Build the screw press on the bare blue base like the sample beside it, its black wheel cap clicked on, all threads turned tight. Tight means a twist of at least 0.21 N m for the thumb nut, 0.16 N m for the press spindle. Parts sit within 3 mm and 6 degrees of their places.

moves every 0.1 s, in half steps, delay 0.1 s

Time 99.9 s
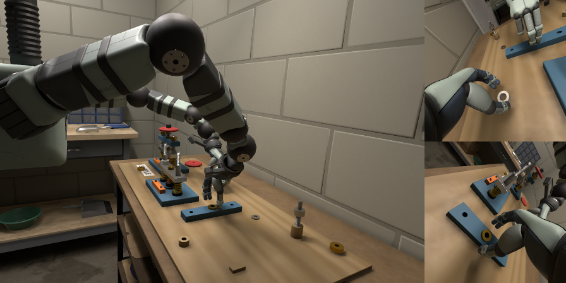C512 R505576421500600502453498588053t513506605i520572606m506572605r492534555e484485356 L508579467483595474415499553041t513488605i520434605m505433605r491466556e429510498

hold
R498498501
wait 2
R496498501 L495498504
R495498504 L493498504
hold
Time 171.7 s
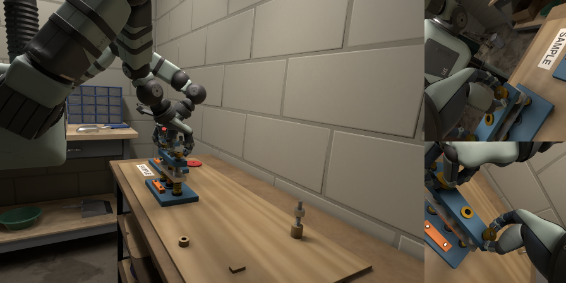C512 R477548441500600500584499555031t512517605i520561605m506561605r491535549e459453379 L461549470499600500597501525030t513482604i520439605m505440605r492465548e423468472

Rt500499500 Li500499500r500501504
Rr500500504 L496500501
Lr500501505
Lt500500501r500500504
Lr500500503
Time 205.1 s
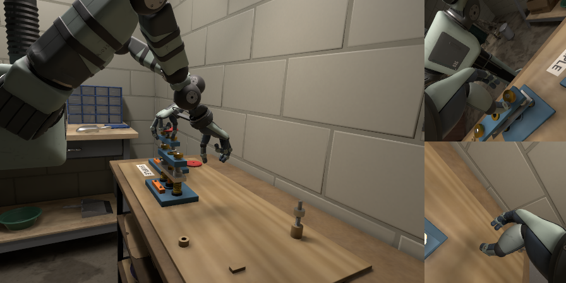C512 R504549433500600500588500547043t513511604i520567605m505567605r491534555e468460368 L461542471500600500591500542042t513488605i520434605m505433606r491466555e418465479

hold
hold
B500503500
B501513500
B501529499
B502543499
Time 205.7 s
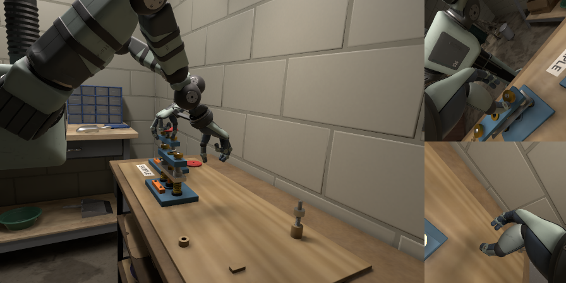C512 R504549434500600501588500547043t513511604i520567605m505567605r491534555e467460370 L461542471499600501591500542042t513488605i520434605m505433606r491466555e418465480

B502549499
B502546500
B502536499
B501519499
hold
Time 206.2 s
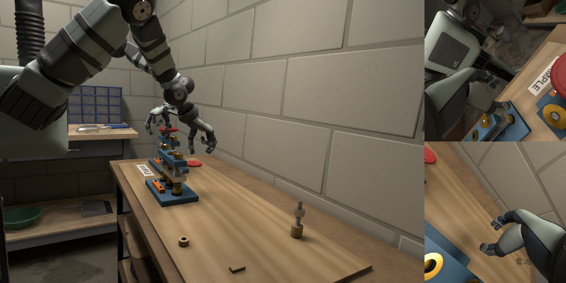C512 R492549457500600499588500547043t513511604i520567605m505567605r491534555e457460390 L450542494500600500591500542042t513488605i520434605m505433606r491466555e408465501

hold
hold
hold
hold
hold
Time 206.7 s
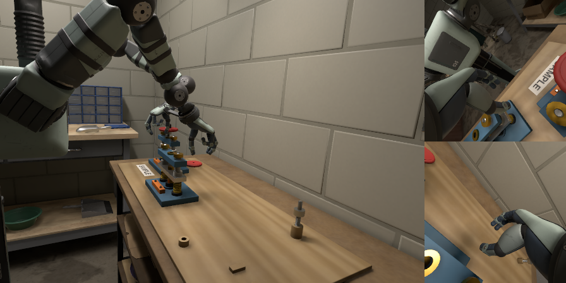C512 R493549454500600501588500547043t513511604i520567605m505567605r491534555e456460390 L451542492499600501591500541042t513488605i520434605m505433606r491466555e408465501

hold
hold
hold
L497500499
Lt500501500i500498500
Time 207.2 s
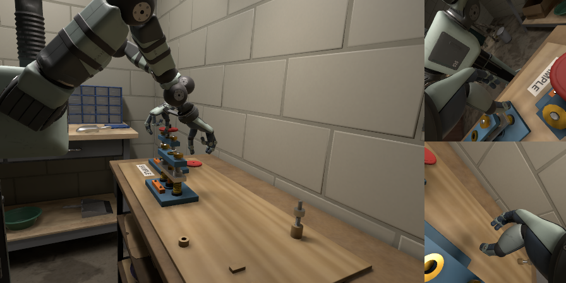C512 R493549455500600500588500547043t513511604i520567605m505567605r491534555e456460390 L450542493500600501591500541042t513488605i520434605m505433606r491466555e408465501

Lt500508500i500490499m500496499r500500502
Lt500523498i499475495m500482498r499497517
L497498499t498534491i498468490m499468492r498471539
Lt499532487i497471488m498468490r498439535
Lt499521487i498480488m498475488r499428512
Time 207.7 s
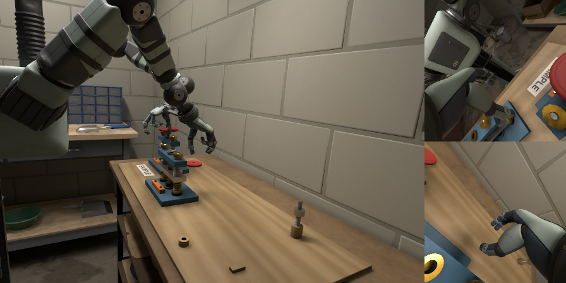C512 R493549456500600500588500547043t513511604i520567605m505567605r491534555e456460390 L450542493500600500591500541080t512515601i519405599m505409601r490454587e408465501

Lt501510492i499489493m499486492
Lt501505495
Lm500497498r500493496
R499500498 L499500503500498500500r500497498
R508500491 L504504507500492500500
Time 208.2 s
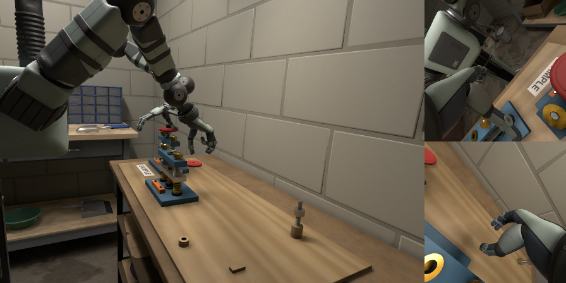C512 R493549456500600500588500547043t513511604i520567605m505567605r491534555e456460390 L450542493500600500591500541080t512531590i518390590m504390591r489390588e408465502

R519502481500498500500 L516508516500482500500t500498502i500504503m500503502r500503502
R536504467500494500500t500507500i500497500m500497500 L530516526500468500500t500494505i500507506m500507505r500507505
R552508453500492500500t500501500i500499500m500499500 L542522537500456500500t500491507i500510507m500510507r500509508
R565508441500492500500 L550530544499444498500t500490508i500511508m500511508r500510508
R571510435500492500500 L557532551499438498500i500511507m500511507r500511508
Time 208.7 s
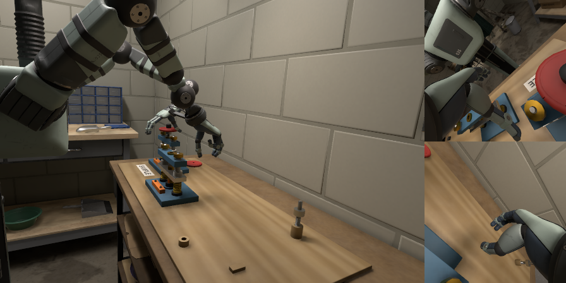C512 R500550449500600500587500550038t513515604i520565605m505565605r491534555e459463383 L457545498499600500580500560080t512526594i517396595m504396596r489395593e410472509

R574508431499492498500 L559532552500436500500t500495503i500506503m500505503r500506504
R574510431499492498500 L559532552500436500500t500495502i500505503m500504503r500506503
R574510431500490500500 L557534553501436497500t500494503m500503503
R572510432500490500500e515540463 L554534556501436497500t500498500i500505502m500503501
R572508432500492500500 L547532560499436498500t500505497i500502501
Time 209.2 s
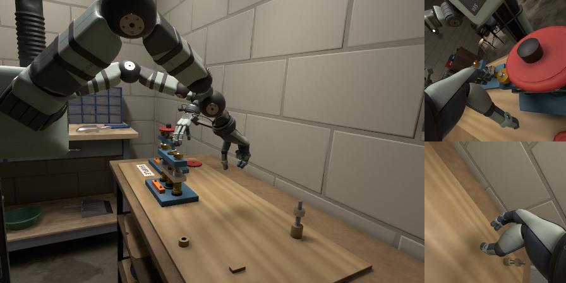C512 R522553429499600500582500558040t513513604i520566605m505566605r491534555e462473366 L474555513499600500528500596080t512515601i517407603m504406604r490407601e415492521

R572510432500492500500 L535532568500436500500t500502498m500501500
R575508433501490497500 L519532578500436500500t500497502
R575510433499490498500 L506536582499438498500t500490504i500506502m500502501
R573510434499492498500 L498544577501446497500t501477505i500514503m500506501
R569508435500492500500 L494552565502456499500t500499500i500498499m500499500
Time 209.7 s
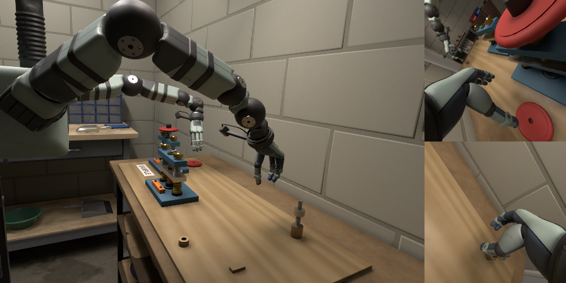C512 R541556413500600501577500564040t513513604i520566605m505566605r491534555e466480364 L482564530499600500476500597080t512513602i517410604m504408604r489407601e412501528

R563508441500492500500 L493558544500470500500t500506499
R551506452499494498500 L495556525499482498500
R537504467501496497500 L495546510m500499500
R521500480 L494528502502498499500t500501499
R506498492 L495512497
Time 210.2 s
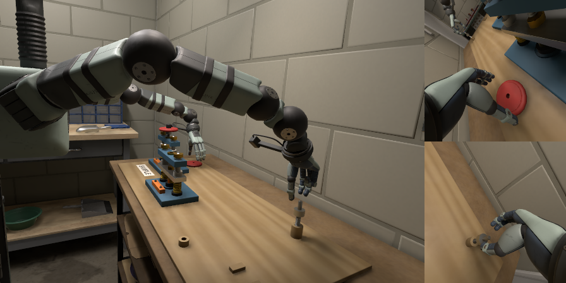C512 R556559399500600501573499568040t513513604i520566605m505566605r491534555e472490367 L482578541499600500453500588080t512513602i517408603m504408604r489407601e410510532

hold
hold
hold
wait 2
L493498498
hold
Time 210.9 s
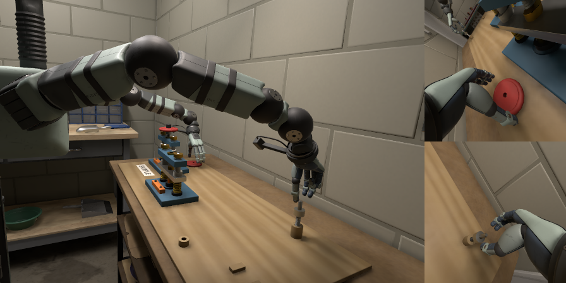C512 R558559398500600501573499568040t513513604i520566605m505566605r491534555e472491368 L482580541499600500453499588080t513513602i517408603m504408604r489407601e410512532

hold
L493498498
hold
hold
R496508499
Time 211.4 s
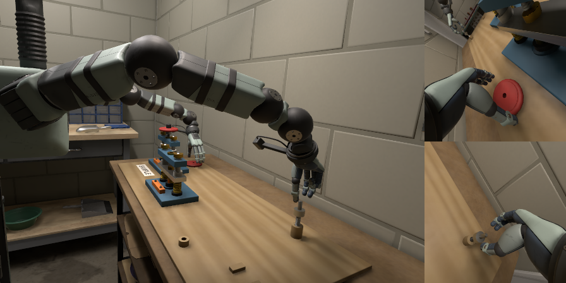C512 R557559398500600501573499568040t513513604i520566605m505566605r491534555e472491368 L481580541499600500453499588080t513513602i517408603m504408604r489407601e410511532

R496524501
R496536501498498501500
R496542501
R496534501t500504500i500496500m500496500
R496522501t500505500i500495500
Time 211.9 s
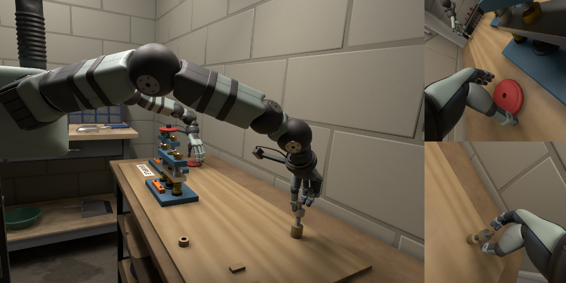C512 R558566398500600500572500569040t513513604i520566605m505566605r491534555e473495369 L481580541499600500453499588080t513513602i517408603m504408604r489407601e410511532

R496510501i500495500m500496500
R496502499t500504500i500495500m500496500
Rt500503500i500495500m500496500
Rt500503500i500495500m500496500
Rt500503500i500495500m500496500 L496498499
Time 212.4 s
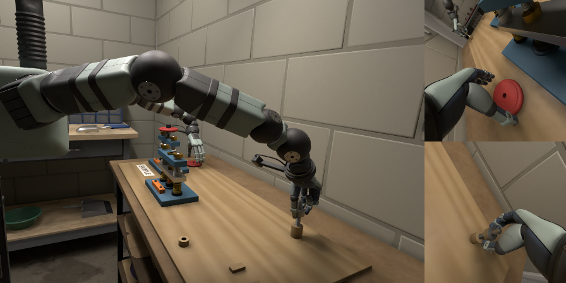C512 R558569398500600501573500569028t513519604i520558605m505559605r491534555e474497369 L481580541499600500453499588080t513513602i517408603m504408604r489407601e410511532

Rt500503500i500495500m500496500
Rt500499500i500501500m500496500
Rm500496500
Rt500501500i500498499m500501500
R494496502t500508499i499494499m500498499r500500499
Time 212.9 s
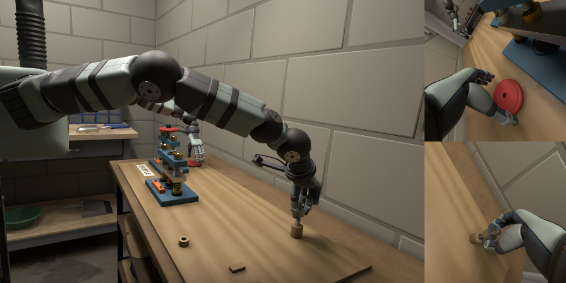C512 R558569398500600501572500569024t513519604i520557606m505554605r491534555e474497369 L481580541499600500453499588080t513513602i517408603m504408604r489407601e410511532

Rt501512497i499492498m500496498r500500497
Rt501508498i499494499m500497499
Rt501509498i499494499m500496499
Rt501511497i499493498r500500498
R496494499t501511498i499492498r500500498
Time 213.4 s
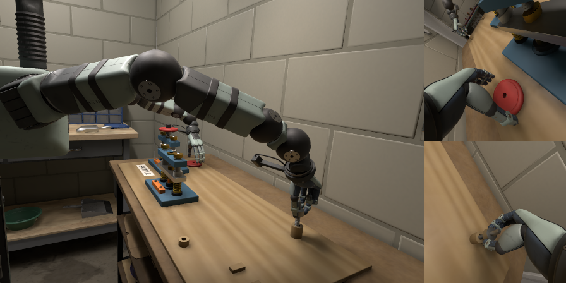C512 R557569398500600501572500569021t513521604i520555606m506554605r491534552e474497369 L481580541499600500453499588080t513513602i517408603m504408604r489407601e410511532

R496486499r500500498
R496474501m499496498r500501498
R496460501r500501498
R496452501t502512497r500501498
R494460502t502514496i499492497m500496498r500501498
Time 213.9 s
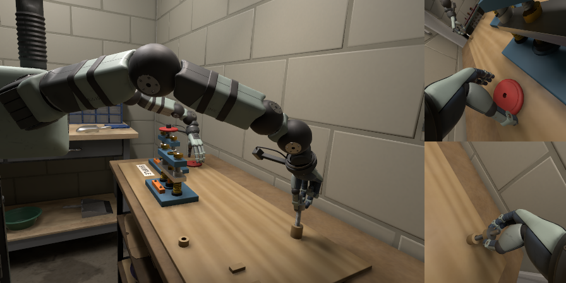C512 R558564398500600501573500569020t512521604i520555606m505553604r491535549e473494368 L482580541499600500453499588080t513513602i517408603m504408604r489407601e410511532

R494472502t502515496i499491497m500495498
R496484501t502516495i498490497r500501499
hold
hold
Rt502515496i499489497
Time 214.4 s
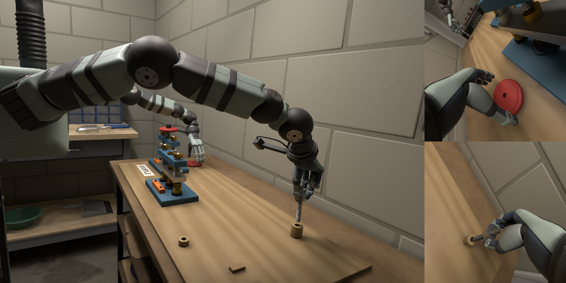C512 R557559398500600501572500569019t513522604i520555606m505553604r491536547e472491368 L482580541499600500453499588080t513513602i517408603m504408604r489407601e410511532

R492496502
R485492507500496500500
R473486515500490500500
R456480527500480500500
R438474537500474500500
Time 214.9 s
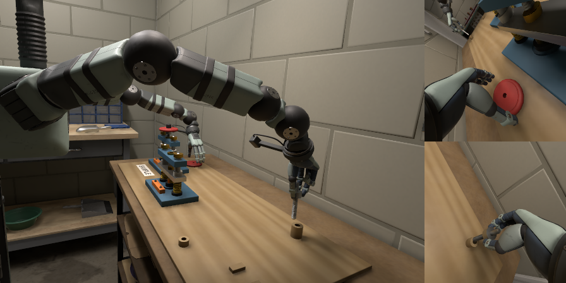C512 R554558400500600501569500573019t513522604i521555606m505553604r491536547e471489368 L482580541499600500453499588080t513513602i517408603m504408604r489407601e410511532

R426468545500468500500
R418464550500464500500e477466482
R414464553500462500500
R414464553500462500500
R414464553500460500500
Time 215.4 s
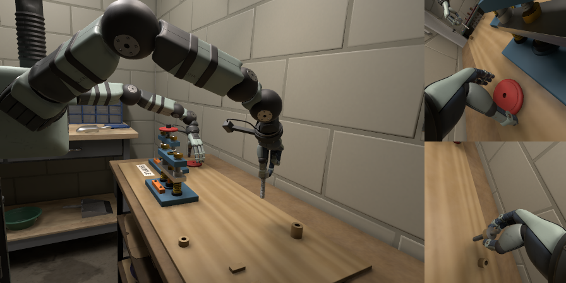C512 R533549414500600500540500592019t513522604i521555606m505553604r491536547e463477362 L481580541499600500453499588080t513513602i517408603m504408604r489407601e410511532

R414464553500460500500
R414464553501462502500
R416464553501462502500
R416464553500462500500
R414464553500462500500
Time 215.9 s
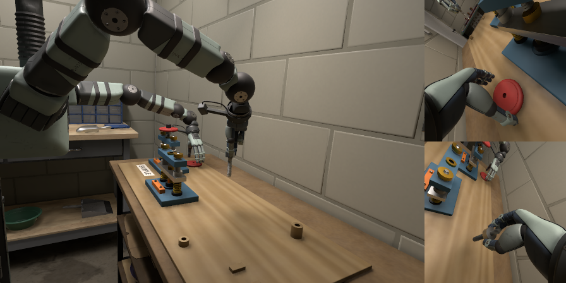C512 R513541427500600500509500600019t513522604i521555606m505553604r491536547e459470362 L481580541499600500453499588080t513513602i517408603m504408604r489407601e410511532

R414464553500462500500
R414464553500462500500i497488496m500496499
R416466553500462500500
R416466553501462502500
R416466553501462502500
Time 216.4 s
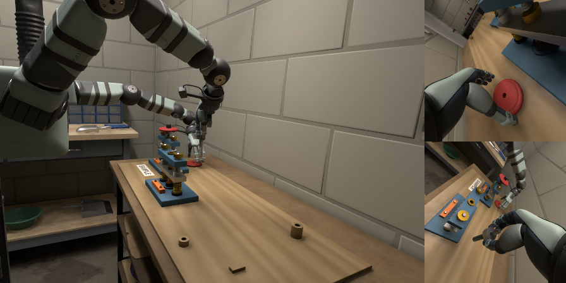C512 R491533441501600500474500597020t513522604i520555606m505553605r491536547e454463367 L481580541499600500453499588080t513513602i517408603m504408604r489407601e410511532

R418468550500462500500e499488530
R423476546500464500500
R432488541500470500500
R447506532500478500500
R465520522501484502500
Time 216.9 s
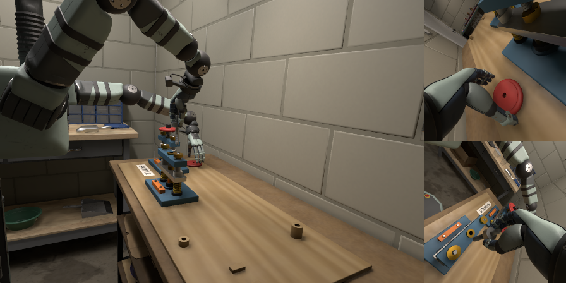C512 R472527454501600500446501584020t513522604i519555606m505553605r491536547e453459374 L481580541499600500453499588080t513513602i517408603m504408604r489407601e410511532

R482526510
R492522501
R497512497
hold
R497498499
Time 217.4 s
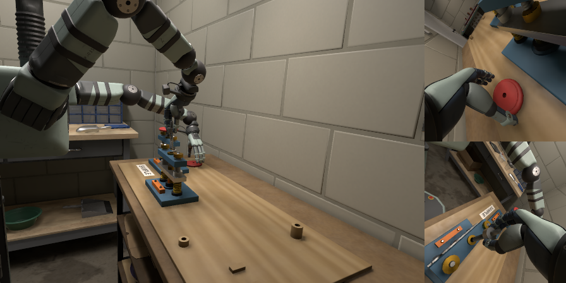C512 R469533456500600500441500581020t513522604i519555606m505553605r491536547e455459377 L481580541499600500453499588080t513513602i517408603m504408604r489407601e410511532

hold
R498498501499498498500
hold
R499500498500500500500
R499502498499502504500
R499508498
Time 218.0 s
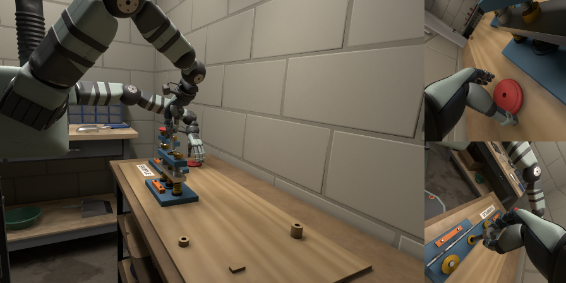C512 R469533456501600500441501581020t513522604i519555606m505553605r491536547e455459378 L481580541499600500453499588080t513513602i517408603m504408604r489407601e410511532

R499512498
R499512498
R497508499
R497504499501500502500
hold
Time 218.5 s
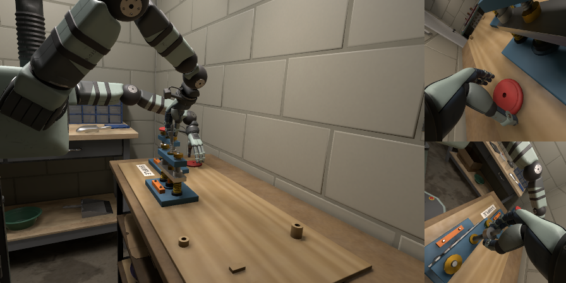C512 R470535456499600500441500581020t513522604i519555606m505553605r491536547e456461378 L481580541499600500453499588080t513513602i517408603m504408604r489407601e410511532

hold
hold
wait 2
R499498498
Rt501515496i499488496m501497499
hold
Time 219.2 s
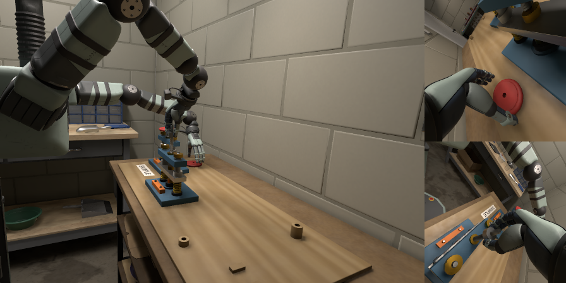C512 R470536456498600500441499581020t513522604i519555606m505553605r491536547e456461378 L481580541499600500453499588080t513513602i517408603m504408604r489407601e410511532

hold
R497510499
R497522499
R497532499
R497532499
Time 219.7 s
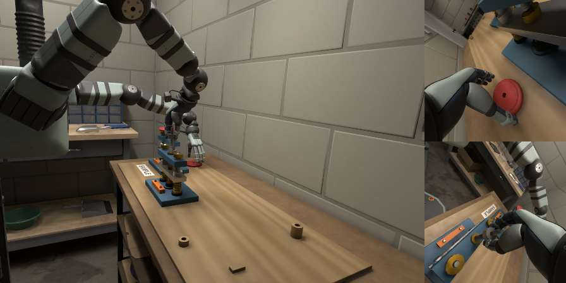C512 R470538456498600500441499581020t512522604i520555605m506553605r491536547e457462379 L481580541499600500453499588080t513513602i517408603m504408604r489407601e410511532

R497522499
R497510499
hold
hold
Rt503515496
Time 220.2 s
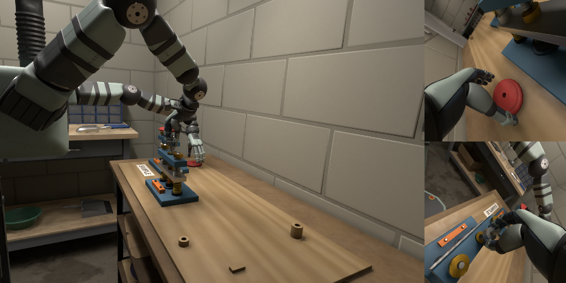C512 R470543456498600500441499581019t511522604i520555605m506553605r491536547e459463380 L481580541499600500453499588080t513513602i517408603m504408604r489407601e410511532

hold
R499500496499506498500t504517495i497487495m500495498
R499500496499538498500
R499500496500574500500t504518494i498486495
R499500496500594500500
R498500494500598500500
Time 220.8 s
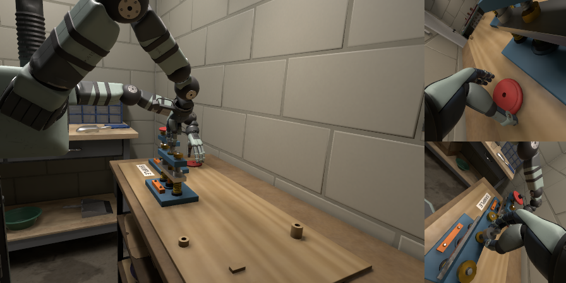C512 R470543456498600500482499598019t512522604i521555605m506553604r491536547e455461374 L481580541499600500453499588080t513513602i517408603m504408604r489407601e410511532

R497500497500598500500e473476494
R497500497500596500500
R497500497500598500500
R495500497500598500500
R495500497499598498500t505517495m499495499
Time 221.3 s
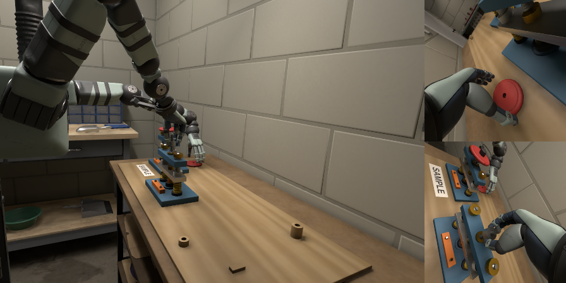C512 R470544455499600502565499576019t512522604i521555605m506553605r491536547e444451382 L481580541499600500453499588080t513513602i517408603m504408604r489407601e410511532

R496500499500598500500e431464624
R496500499502598499500e450486616
R496500499502598499500t504513497i497489497m500496499
R496500499502598499500t501505499i499496499m500499499
R494500502502592499500t500500499i501500500m500501500
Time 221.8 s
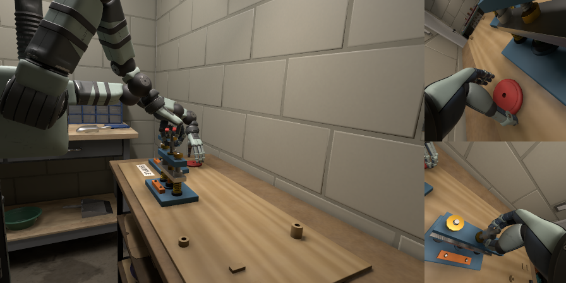C512 R470544455501600502600498507020t512521604i520555605m505553605r491536547e432446406 L481580541499600500453499588080t513513602i517408603m504408604r489407601e410511532

R494500502500560500500t500500499i501501500
R496500501501524502500t501500500i500501500m500501500
Rt501499501i500501500
R499500496t501497500i500503499m500502499
Rt501496500i500504500m501503500
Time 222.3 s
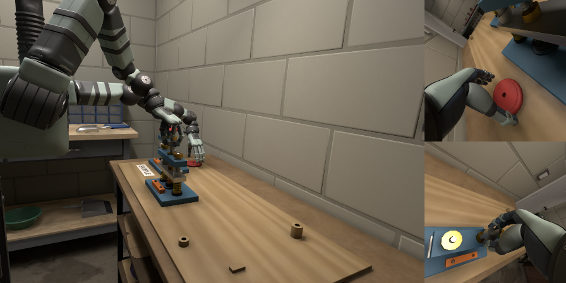C512 R469544455502600502596499471024t512520604i521557605m505556605r491536547e427448418 L481580541499600500453499588080t513513602i517408603m504408604r489407601e410511532

R497500499500496500500t500498500i500503500m501504500
R499500498500464500500i499502500m500503500r500499503
R499500498500424500500r500498505e534488436
R501498496500402500500t500501500r500498506
R501498496500394500500
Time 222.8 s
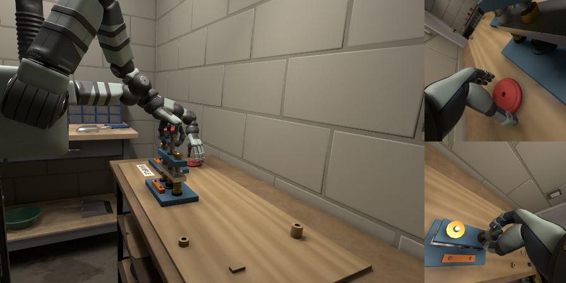C512 R469544456501600502600499507030t512517604i521561605m505560605r491535551e429447411 L481580542499600500453500588080t513513602i517408603m504408604r489407601e410511532

R501498497500394500500r500500503
R499500498500396500500r500500502
R499500498499398498500
R500498500499398498500
R499498498499396498500e555564431
